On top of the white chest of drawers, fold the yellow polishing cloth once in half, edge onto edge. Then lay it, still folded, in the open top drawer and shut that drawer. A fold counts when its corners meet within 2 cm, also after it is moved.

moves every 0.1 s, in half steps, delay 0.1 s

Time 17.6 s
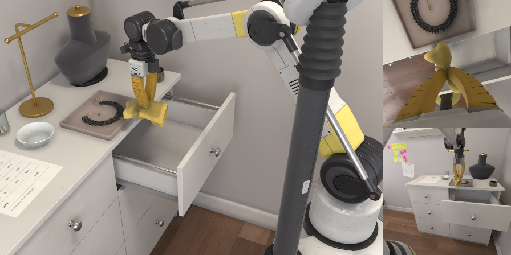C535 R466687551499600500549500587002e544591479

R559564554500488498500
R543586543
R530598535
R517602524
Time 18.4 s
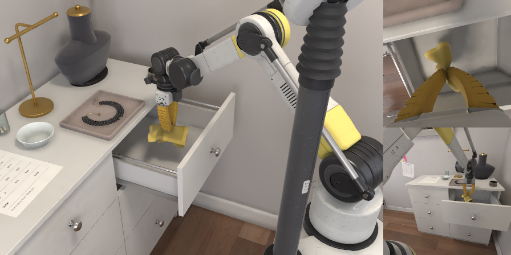C535 R480727566500600500542500591002e540607497

R508600519
R511584525500498500500
R516566530
R516550536
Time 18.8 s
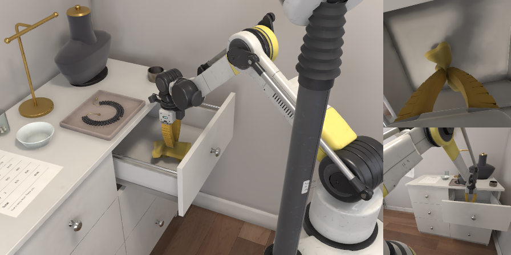C535 R482744570500600500542500591002e537618503

R519544540
R521542544
R519538544
R517534538
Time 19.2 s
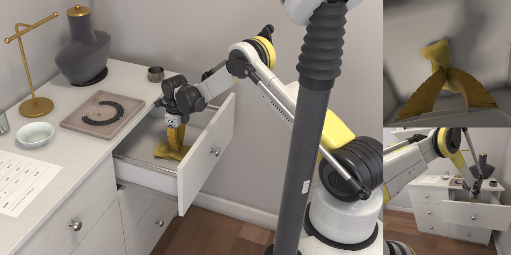C535 R486754579500600500542500591002e538628509

R516528530
R510516517
hold
hold
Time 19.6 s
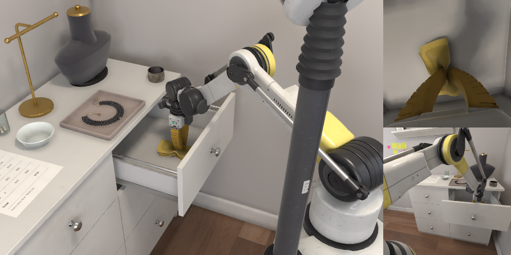C535 R489759585500600500542500591002e539635513

hold
R500500500500500500540
R500500500500500500540
R500500500500500500540
R500500500500500500540
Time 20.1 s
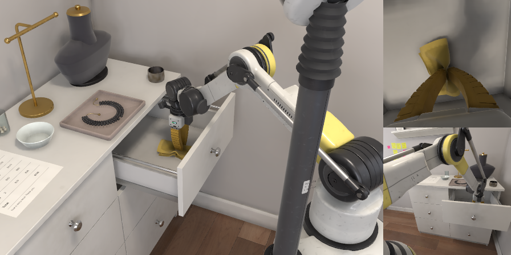C535 R489759585500600500542500591005e539635513

R500500500500500500534
hold
hold
R498486500
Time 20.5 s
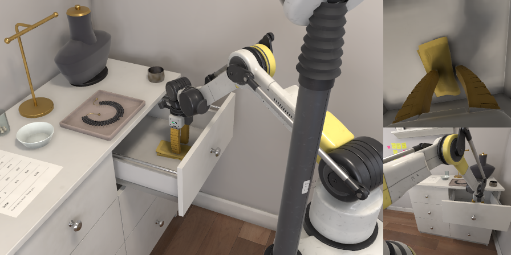C535 R489759585500600500542500591046e539635513

R498468500
R500448498
R502438500
R504422500
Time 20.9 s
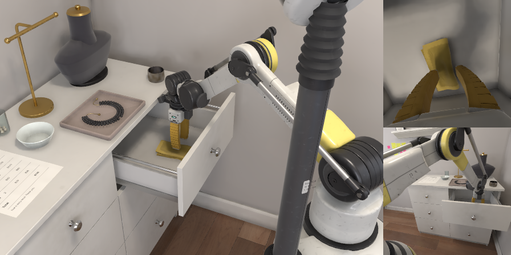C535 R488751584500600500542500591046e539630511

R504412498
R504410498
R504412498
R504430500
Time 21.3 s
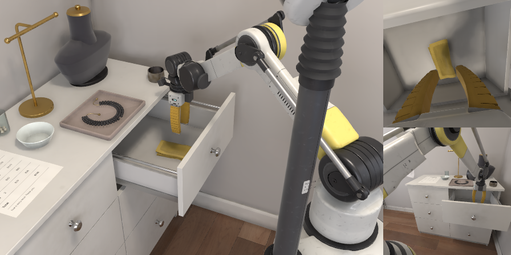C535 R489732584500600500542500591046e543618507

R502448500
R502472500
hold
hold
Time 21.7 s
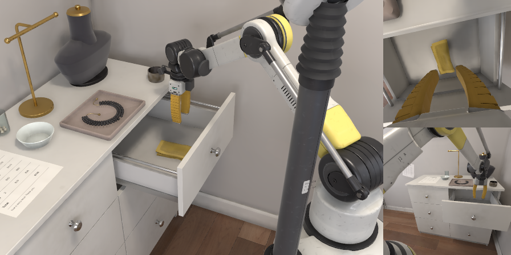C535 R490723584500600500542500591046e545611504

hold
R502480498502500504500
R507456495505500507500
R521434488508500513500
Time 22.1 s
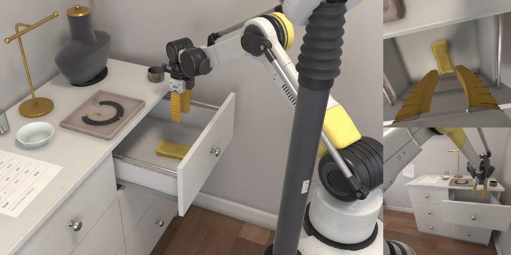C535 R490720584498600501542500591046e546609503

R534426480508500519500
R556448461508500519500
R576476447508500517500
R585496438508500515500
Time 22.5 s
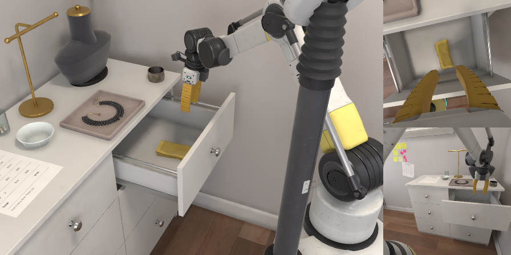C535 R499708577486599507542499591046e556594494

R589504435506500515500
R587508436506500515500
R583514438506500513500
R568534448503500510500
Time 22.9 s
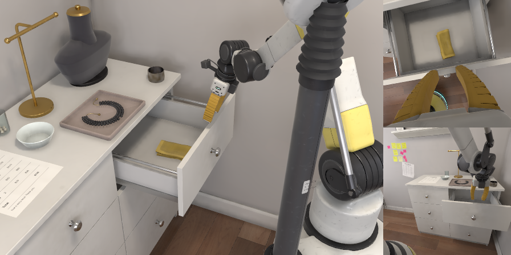C535 R518709564474596513542499591046e568582484

R552556460503500508500
R526574483500500504500
R506578497
R487562506
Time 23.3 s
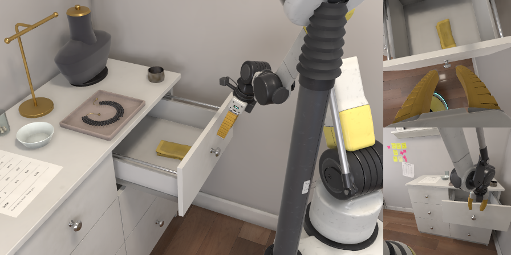C535 R528721557468594516542499591046e572582486

R477540511
R469520514
R464510518
R458504519500500502500
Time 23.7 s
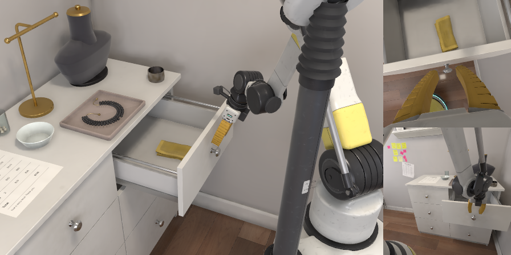C535 R522729560469594515542500591046e567589494

R452500522502500504500
R431500532503500508500
R418500538505500509500
R412500540505500511500
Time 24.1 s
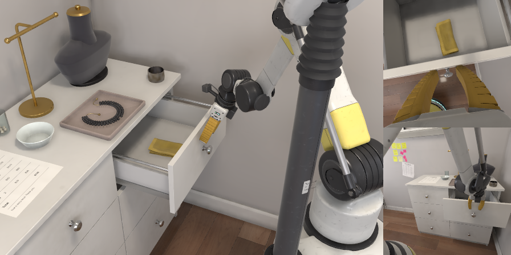C535 R511729565466593516542500591046e562592496

R412500540505500511500
R412500540505500511500
R410500541505500511500
R412498540505500511500
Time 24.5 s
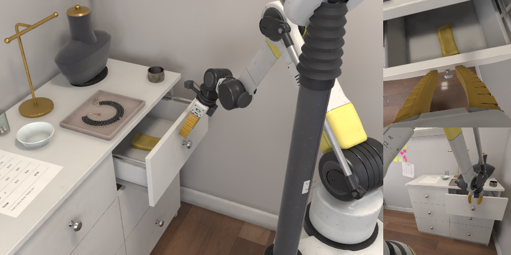C535 R491730574459589519542500591046e554599500

R412498540505500511500
R414498540505500511500
R420498537505500511500
R435498530505500509500
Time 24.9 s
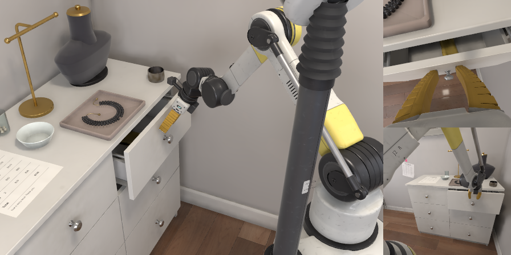C535 R473729582452585522542500591046e548607502

R456498521505500507500
R477500511
hold
R498500500
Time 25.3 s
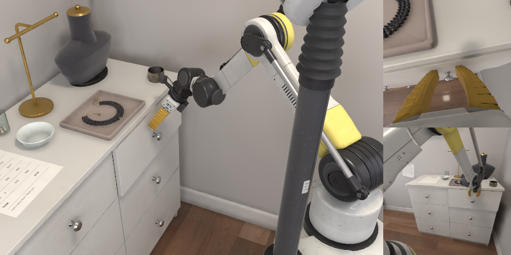C535 R467729585449583524542500591046e546610503

hold
hold
R496500502
R491500505
R489500505
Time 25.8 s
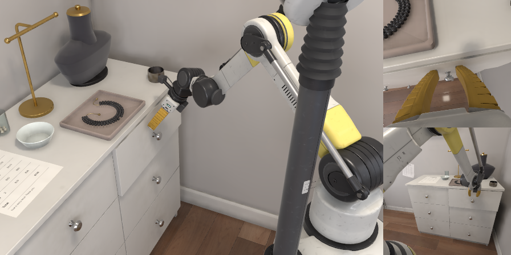C535 R466729585449583524542500591046e545610503

R489500505
R491500505
R491500505
R491500505
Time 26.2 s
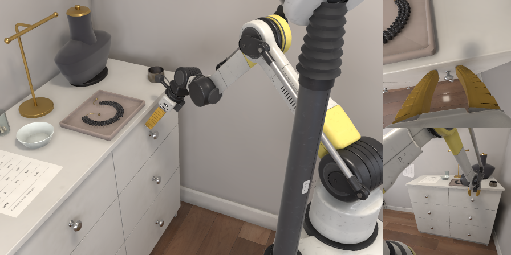C535 R464729586449583524542500591046e544611504

R491500505
R487500506
R483500508
R500500500
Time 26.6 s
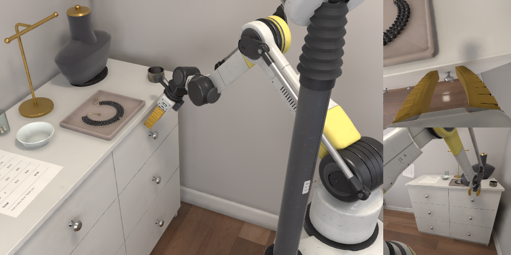C535 R463729587450583523542500591046e544612504

hold
hold
hold
hold
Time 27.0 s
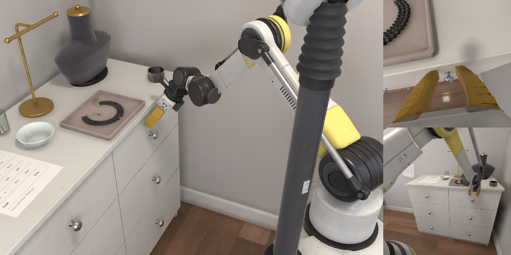C535 R463729586449583524542500591046e544612504

hold
R519494492500500500512
R542486481500500500534
R565468470
R574454465500500500540
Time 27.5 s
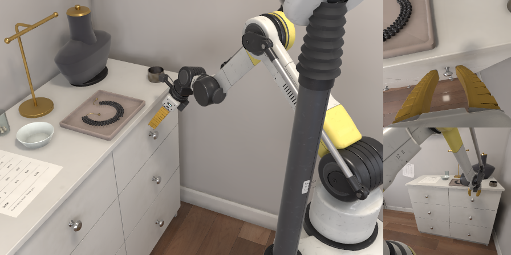C535 R469727584449583524542500591046e546608503

R576442463498500500540
R569440468498500500540
R554450476500500498529
R536466482
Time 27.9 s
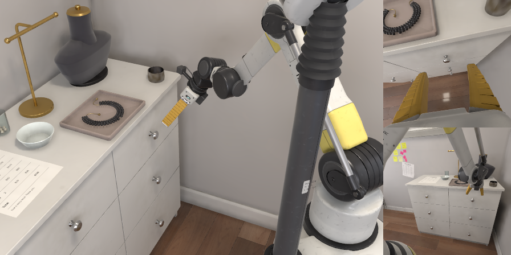C535 R485715577449583524542500591102e556595496

R517484492
hold
R500500500
hold
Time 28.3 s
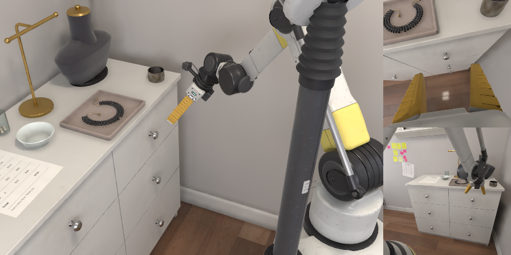C535 R488712575450583524542499591111e560590492

hold
hold
hold
hold
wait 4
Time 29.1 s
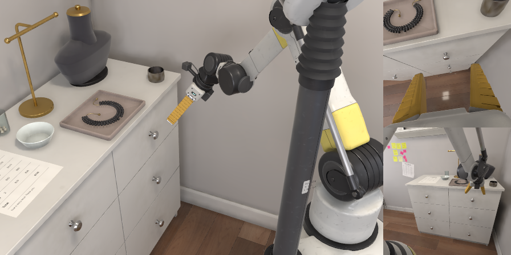C535 R488712575450583524542499591111e560590492

hold
hold
hold
hold
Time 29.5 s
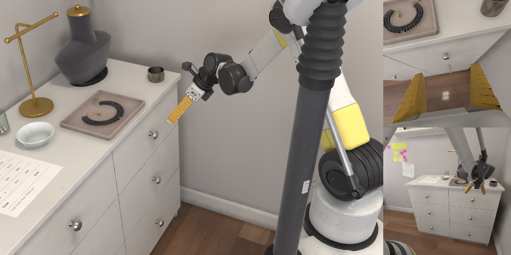C535 R488712575450583524542499591111e560590492

done
